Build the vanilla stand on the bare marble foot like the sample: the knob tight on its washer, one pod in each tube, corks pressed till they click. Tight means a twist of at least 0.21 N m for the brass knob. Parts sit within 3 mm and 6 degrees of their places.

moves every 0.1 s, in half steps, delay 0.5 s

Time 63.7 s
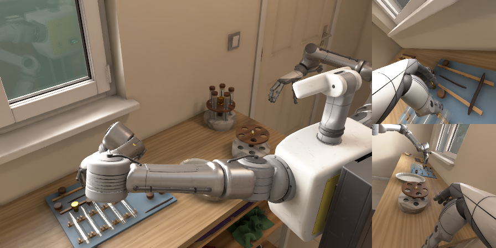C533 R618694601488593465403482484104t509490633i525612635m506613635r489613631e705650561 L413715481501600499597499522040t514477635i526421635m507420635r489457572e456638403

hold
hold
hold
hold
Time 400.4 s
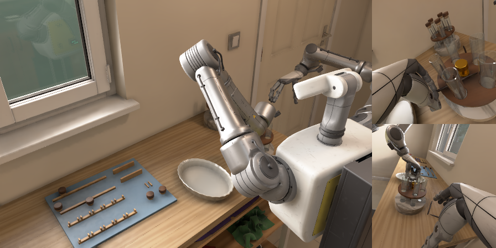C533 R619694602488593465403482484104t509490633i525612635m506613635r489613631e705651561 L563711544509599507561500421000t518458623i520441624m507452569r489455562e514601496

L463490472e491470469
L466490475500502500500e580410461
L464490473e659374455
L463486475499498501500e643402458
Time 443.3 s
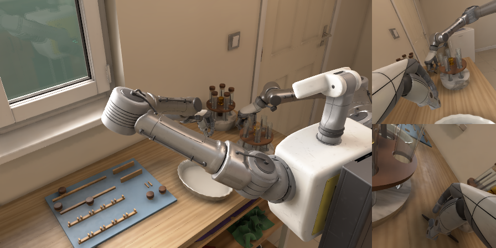C533 R575736599500600499400500500006t517534622i518567624m507547580r489543572e682668574 L527694533537593499452518414000t519455622i519442623m507452573r489455565e464613441

Rt500502500i500499500
Rt501505500i501496500
hold
Rt501505500i500496500
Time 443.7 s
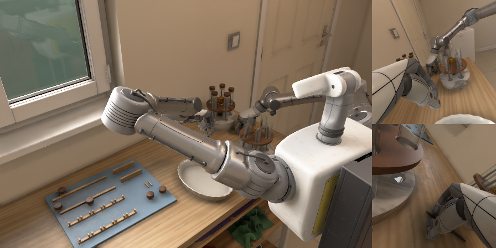C533 R575740599500600499400500500006t517534622i518567623m507547581r489543572e682670574 L527694533537593499452518414000t519455622i519442623m507452573r489455565e464613441

Rt501505500i500496500
Rt501505500i500496500
Rt501505500i500496500
Rt500502499i500499499m500500499r500500499
Rt501504498i501496498m500500497r500500497
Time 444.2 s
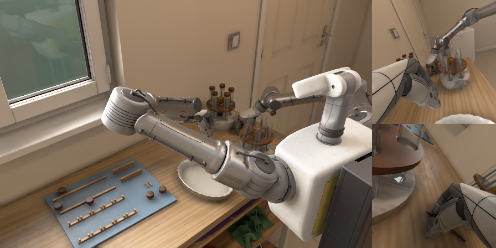C533 R575740599500600499400500500000t518539622i519563623m507547580r489543572e682670574 L527694533537593499452518414000t519455622i519442623m507452573r489455565e464613441

Rm500500496
Rt501505498i501495498r500500497
Rm500500497r500500497
R501500499m500500497r500500497
Rm500500497r500500497
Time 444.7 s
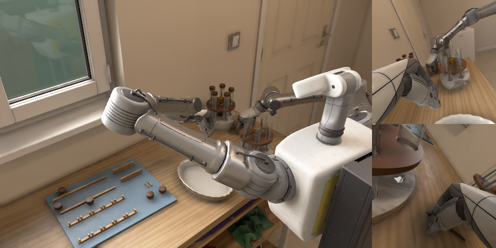C533 R575740599500600499400500500000t518542622i519561623m507547579r489543571e682670574 L527694533537593499452518414000t519455622i519442623m507452573r489455565e464613441

Rm500500497r500501497
hold
R501498499m500500497r500501498
R501494499
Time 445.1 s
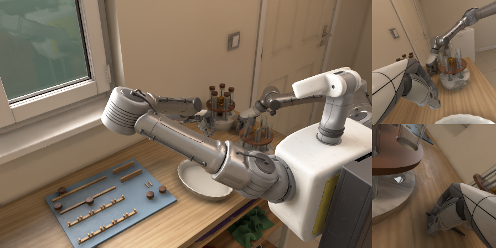C533 R575740599500600499400500500000t518542622i520560623m507547575r489543567e682670574 L527694533537593499452518414000t519455622i519442623m507452573r489455565e464613441

R500484500m500501498r500501498
R500472497
R500462497
R500458497500498500500
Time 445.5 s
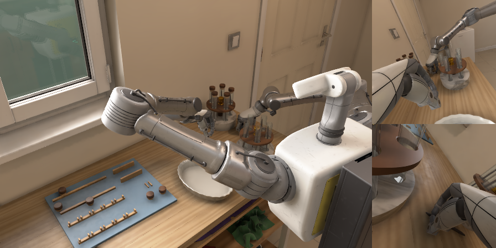C533 R575740599500600499400500500000t518542622i520560623m507547572r489544564e682669574 L527694533537593499452518414000t519455622i519442623m507452573r489455565e464613441

R500464497
R501474499
R501488499
hold
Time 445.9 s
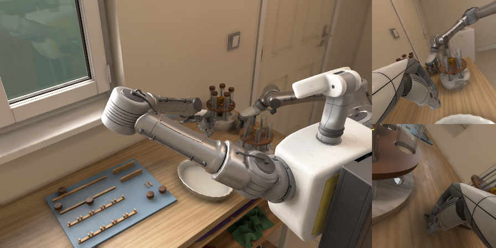C533 R575736599500600500400500500000t518542622i520560623m507548570r489545562e682667574 L527695533537593499452518414000t519455622i519442623m507452573r489455565e464613441

hold
hold
R503482494496502501500
R504462487489504503500e503476500
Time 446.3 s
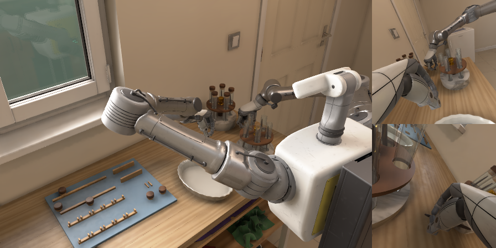C533 R575730599500600500400500500000t518542622i520560623m507548570r489545562e683665574 L527694533537593499452518414000t519455622i519442623m507452573r489455565e464613441

R510442476475508506500e511470497
R514430463462512510500
R518428456452514512500
R518426453449516512500
R517430455448516513500
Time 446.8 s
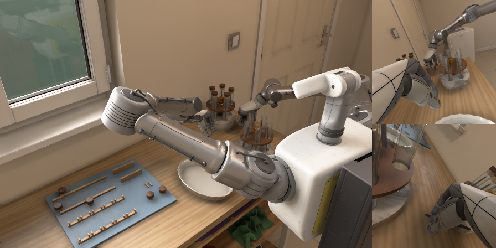C533 R576728599499600497400500500000t518542622i520560623m507548570r489545562e684662573 L527695533537593499452518414000t519455622i519442623m507452573r489455565e464613441

R517432455448516513500
R514434457446516512500
R511434460446516512500
R507436467445516513500
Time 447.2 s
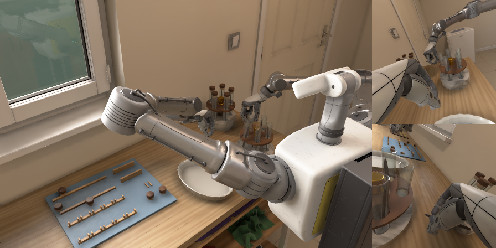C533 R578714591491595471401494510000t518542622i520560623m507548570r489545562e689658571 L527694533537593499452518414000t519455622i519442623m507452573r489455565e464613441

R504436470446516515500e517502491 L500500497
R500436475448516513500e516510493
R496436476448516513500e513530493 Le497504503
R493438482446514512500e513550493
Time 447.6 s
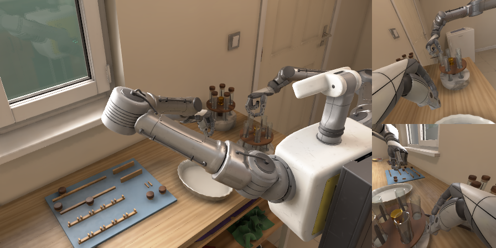C533 R580700581479578442403492524000t518542622i520560623m507548570r489545562e696657568 L527694533537593499452518414000t519455622i519442623m507452573r489455565e464613441

R489440486448514513500e510556493
R486440489448516513500e504560493
R482440490446516515500e501560493
R482440490446516515500e504560490
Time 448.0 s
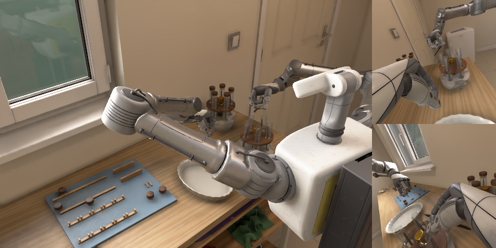C533 R580686575464550421408494538000t518542622i520560623m507548570r489545562e700659565 L527695533537593499452518414000t519455622i519442623m507452573r489455565e463613441

R482446490448516513500e499562490
R484466490455514512500e500560489
R489490492465512510500e497556489
R491508494479508507500e496548490
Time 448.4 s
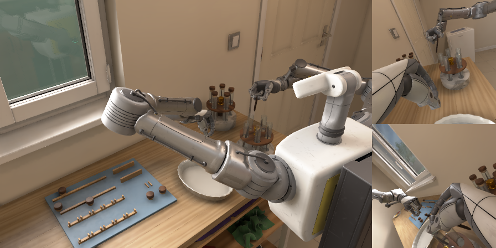C533 R577672572452516414413502549000t518542622i520560623m507548570r489545562e702669563 L527695533537593499452518414000t519455622i519442623m507452573r489455565e463613441

R496514496e493538493
R500510497e494522497
Re494510500
hold
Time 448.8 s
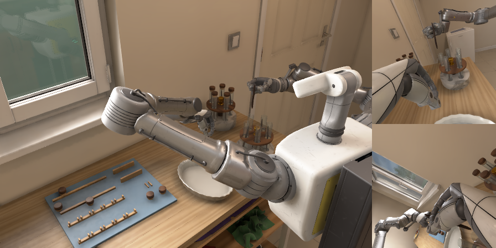C533 R573662571444483419417512555000t518542622i520560623m507548570r489545562e703680561 L527695533537593499452518414000t519455622i519442623m507452573r489455565e463613441

hold
R500504497500500497500
R500510497e492516500
R499518496e490532496
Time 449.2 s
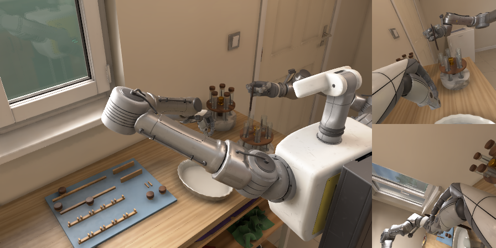C533 R573664571442477422419514556000t518542622i520560623m507548570r489545562e702685560 L527695533537593499452518414000t519455622i519442623m507452573r489455565e463613441

R500526494501500499500e491542492
R501534496503500497500e491544489
R504538499e489550486
R504546501503500497500e487550485
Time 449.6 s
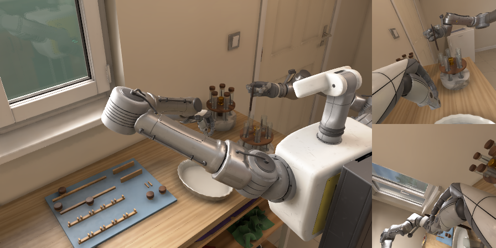C533 R573665571442478422419515556000t518542622i520560623m507548570r489545562e702685560 L527695533537593499452518414000t519455622i519442623m507452573r489455565e463613441

R506552503507498496500e489542486
R504552504507498496500
R503550503506500497500
R503544500503500497500
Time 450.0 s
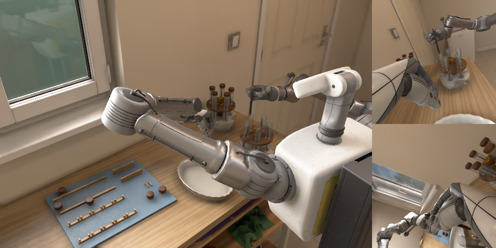C533 R573671570442479422419515556000t518542622i520560623m507548570r489545562e701694557 L527695533537593499452518414000t519455622i519442623m507452573r489455565e463613441

R503540497
R500530497501500499500
R500520497
hold
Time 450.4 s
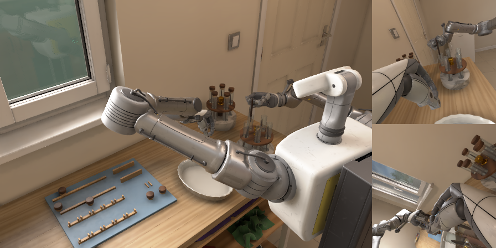C533 R574683572442484420419515556000t518542622i520560623m507548570r489545562e700701554 L527695533537593499452518414000t519455622i519442623m507452573r489455565e463613441

hold
hold
Rt500503499i500498499
Rt500501500i500499500
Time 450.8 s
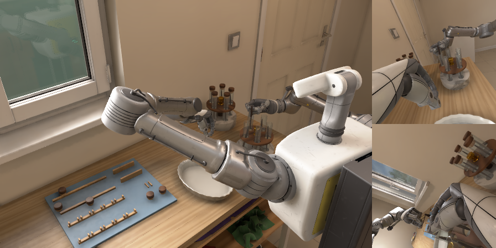C533 R574689572442485420419516556000t518542622i520560623m507548570r489545562e700705552 L527695533537593499452518414000t519455622i519442623m507452573r489455565e463613441

Rt500499500i500501500
hold
Rt500498500i500502500
Rt499495500i499505500m500499504r500499504
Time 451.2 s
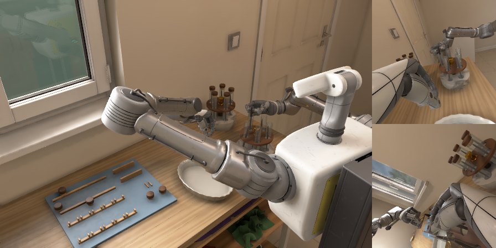C533 R574690571442485420419516556000t518542622i519560623m507548570r489545562e700705552 L527695533537593499452518414000t519455622i519442623m507452573r489455565e463613441

Rt499495500i499504500m500500506r500499506
Rm500499508r500499506
Rm500500506r500499505
Rm500499504r500499504
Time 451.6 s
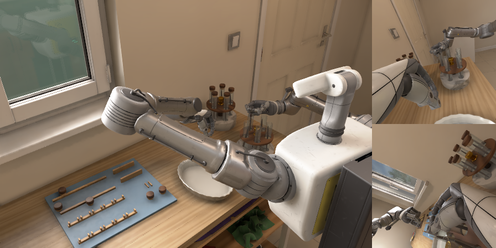C533 R574690571442485420419516556000t518541622i519562624m507548570r489545562e700705552 L527695533537593499452518414000t519455622i519442623m507452573r489455565e463613441

Rm500500502
hold
hold
Lt500499501i500500502m499500501
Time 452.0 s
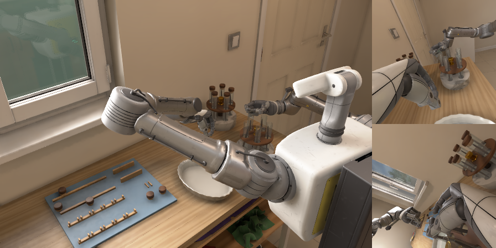C533 R574690571442485420419516556003t517537622i518566624m507547578r489544568e700705552 L527695533537593499452518414000t519455622i519442623m507452573r489455565e463613441

Lt498509507i498488509m499504510
Lt494526513i499470513m498494536r500500502
Lt491546511i502457510m498457557r500501504
Lt493540505i506463503m499441549r500501505
Lt496527499i506477498m501448523r500501504
Lt498513498i505490498m503474504
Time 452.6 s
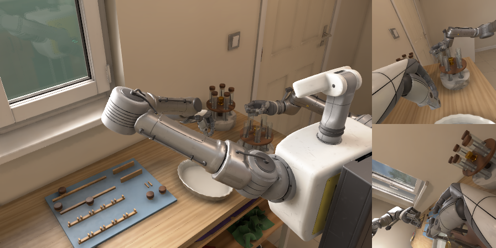C533 R574690571442485420419516556004t517536622i518566624m507546579r489543571e700705552 L527695533537593499452518414000t518459626i518434630m507455580r489455565e463613441

Lt499508498m502486500
Lm501492500
Rt500499500 Lm500499499
R503498503t499496500i499503500 L497488494501502501500t500497500i500504500m500506499
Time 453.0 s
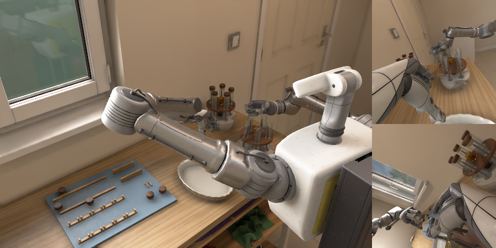C533 R574690571442485420419516556004t517536622i518566624m507546579r489543571e700705552 L527695533537593499452518414089t510502635i523392636m505402636r489457570e463613441

R510496510t499493500i499507500 L493474490501506501500t501493501i500507501m500510500
R520492522t499490500i499510500 L479476482504520504500t501491500i500509500m500511500
R530488538t498489500i499511500 L459492468507538507500t502490500i500510500m500511500
R539484552506496500500t498489500i499511500 L443512455509550508500t502490500i500510500m500511500e469574475
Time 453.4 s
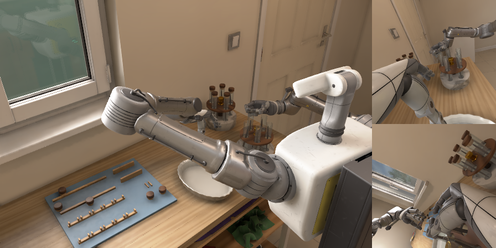C533 R574690571442485420419516556004t517536622i518566624m507546579r489543571e700705552 L527695533537593499452518414103t509510633i525388635m507389635r489457571e463613441

R547484558514494500500t498489504i499511504 L437526450510556510500t502490500i500510500m500510500e479560487
R551488553528488500500t497489507i499511507 L440532450510558510500t502489500i500510500m500511500e484548496
R553492543542482500500t497487510i500510510 L440536450510560510500t502489500i500511500m500511500e487542502
R548496531551478500500t498490507i500509507 L440536450511560511500t502489500i500511500m500505500e490538504
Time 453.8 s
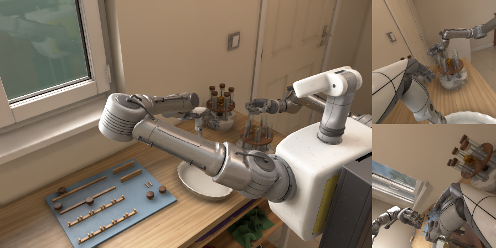C533 R578689576441485420419516557019t516526622i517576624m507547580r489543571e700705552 L523691530533594497440519422083t510500634i525399636m507402635r489457571e459620436

R543500522554476500500t498490504i500510504 L439538448511560511500t501492500i500505500m500504500e493530507
R541502518554476500500t499492501i500510501 L437538447510558513500t500497500i500504500e496522510
R540500517555476498500t498490500i500510500 L437538447509558511500t500498500
R541500515555476498500t498489500i500510500 L437538447510558513500t500498500i500504500m500502500
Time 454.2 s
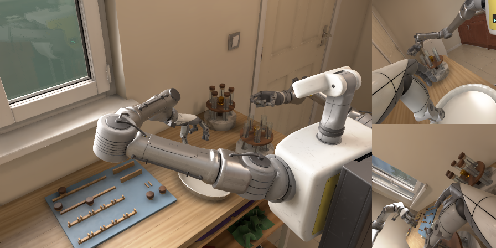C533 R589688588449504414414504551044t512509632i516593633m507547580r489543571e698701555 L508698518523597493411518458053t513485634i525414636m507417635r489457571e456631432

R541500515555476498500t498490499i500508499 L439538448510558513500t500500501i500501500m500501500
R541502515552476498500e490466518 L439542448510558513500t500499500i500501500m500501500
R540502514552476498500 L439546448510560513500i500499500m500499500
R541502512554478500500 L447552454507550513500
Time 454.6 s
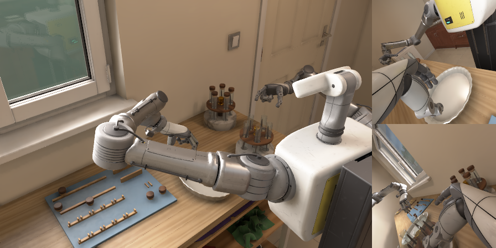C533 R597690592462533414408490537059t510500634i516604635m507547580r489543571e694696560 L497705509514599493401514493044t514480634i525419636m507420635r489457571e455636432

R541502512554478500500 L463556466504536510500e497518506
R541502512552478498500 L479550479503520506500e499514513
R540502511551478497500 L493536490e499514513
R533504507541482498500 L499520496
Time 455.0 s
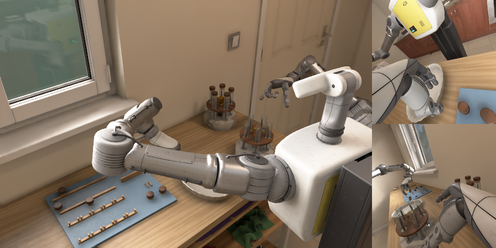C533 R606692596475564427403480515073t509490633i516612634m507547580r489543571e693690564 L484714499505600498406505534042t514479634i525420636m507421635r489457571e454640430

R524502504530486498500
R513500501517492500500
hold
R501500499 L501500499500502500500
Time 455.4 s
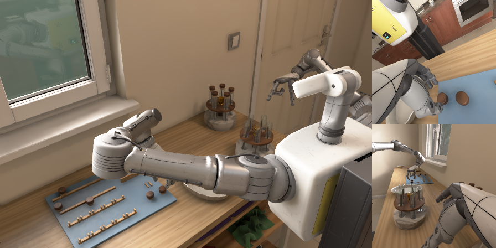C533 R615694600485587453402479493073t509490633i516612634m507547580r489543571e696686564 L478724495501600500413500549042t514478634i525420636m507420635r489457571e453642431

hold
hold
hold
L503504500
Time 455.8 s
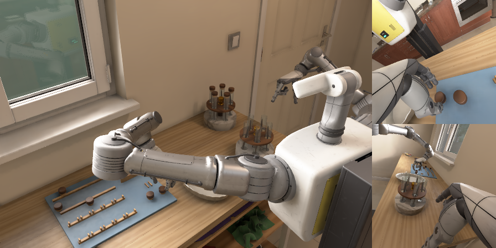C533 R618694602488593465403482483073t509490633i516612634m507547580r489543571e698685563 L478725495500600500413500549042t514478634i525420636m507420635r489457571e453643431

L504512501
L504522501
L503526500
L501522499
L500514497
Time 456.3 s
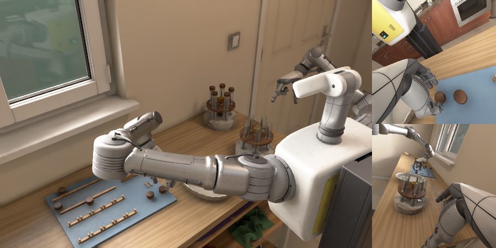C533 R618694602488593465403481483073t509490633i516612634m507547580r489543571e698685563 L478725495500600500413500550042t514478634i525420636m507420635r489457571e453643431

L500506497
hold
hold
hold
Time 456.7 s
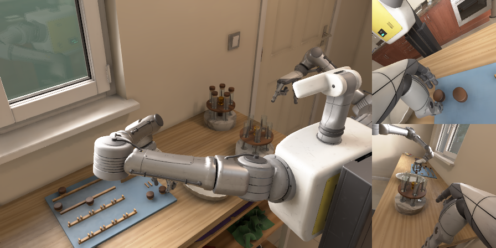C533 R618695602488593465403481484073t509490633i516612634m507547580r489543571e698685563 L479730495500600500413500550042t514478634i525420636m507420635r489457571e453646433

hold
Li500502500m500501500
Lt501496500i500505500m500504500
Li500506500m500505500
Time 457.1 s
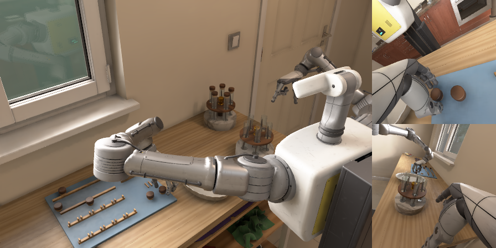C533 R618695602488593465403481484073t509490633i516612634m507547580r489543571e698685563 L479731495500600500413500550042t514478634i525420636m507420635r489457571e453646433

Lt501496500i500506500m500505500
Lt501497500i500506499m500505500
Lt500497500i500506499m500505500
Lt500497500i500505500m500505500
Lt500497500m500505500
Lt501496500i500504500m500505500
Lt500501500i500499500m500502500
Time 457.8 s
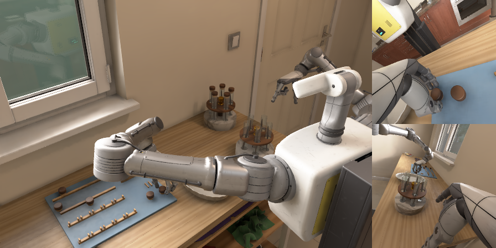C533 R618695602488593465403481484073t509490633i516612634m507547580r489543571e698685563 L479731495500600500413500550032t515474634i525427636m507425635r489457571e453646433

Lt500493499i500504499m500502499
Lt501484496i499507498m500506497r500500497
Lt502476493i498511497m499510496
Lt502478493i498511496r500500497
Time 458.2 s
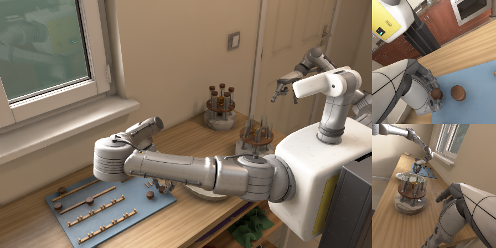C533 R618695602488593465403481484073t509490633i516612634m507547580r489543571e698685563 L479731495500600500413500550024t515472634i525432636m507431635r489457571e453646433

Lt502478493i498512496m499511495r500500497
Lt502478493i498513496r500500497
Lt502478493r500500497
Lt502478493m500511496r500499497
Lt502478493r500499497
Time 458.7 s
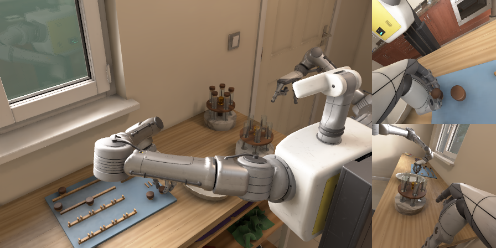C533 R618695602488593465403481484073t509490633i516612634m507547580r489543571e698685563 L479731495500600500413500550021t515470634i525433635m507432635r489457568e453646433

Lt501478493r500499497
Lt501478493
Lt501478493r500499498
Lt501478493
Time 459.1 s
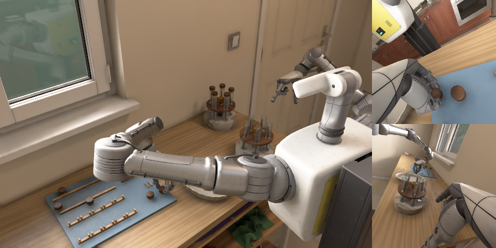C533 R618695602488593465403481484073t509490633i516612634m507547580r489543571e698685563 L479731495500600500413500550020t515470634i525433635m506432635r490457565e453646433

Lt501478493r499498499
Lt501478493
Lt501478493
Lt501478493
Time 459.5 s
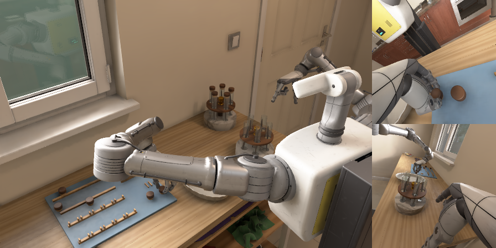C533 R618695602488593465403481484073t509490633i516612634m507547580r489543571e698685563 L479731495500600500413500550020t515470634i525433635m506432635r489454560e453646433

Lt501478493
Lt501478493
Lt501478493
Lt501478493
Lt501478493
Lt501478493
Lt501478493
Lt500478493
Lt500478493
Lt500478493
Lt500478493
L501498499t500478493
L501494499t500478493
L501480499t500478493
L504440501500498500500t500478493
L516406507500494500500t500478493e506458494
L548404531500486500500t500478493e509456514
L582420553499476501500t500478493e510466541
L604442571497470500500t500478493e510480558
R500498500 L611454576499468499500t500478493e513484569
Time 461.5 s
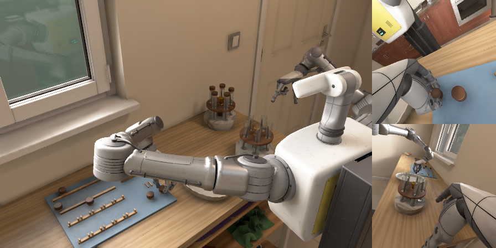C533 R618695602488593465403482484073t509490633i516612634m507547580r489543571e698685563 L479729496500600500413500550020t515470634i525433635m506433635r488453560e453644432

L615462577500466497500t500478493e516486572
L614462576501466499500t499478493e520482573
L614462576501466499500t499478493e526480579
L614462576501466499500t499478493e530476578
